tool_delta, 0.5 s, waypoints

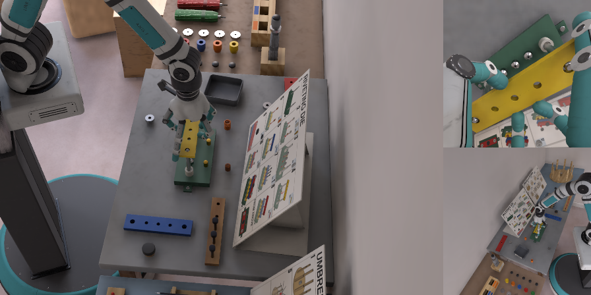R -86 1226 1022, 3 100 -2, 100 -3 -9, 44, tips 0 -31 133, 98 -33 141, 16 24 133, -16 24 133, -97 -33 142. Base. Camera 1346, 0 79 62, 100 0 0

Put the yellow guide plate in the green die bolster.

R500499521500500500485t500514492i495502503m503488495r498486493l503502502
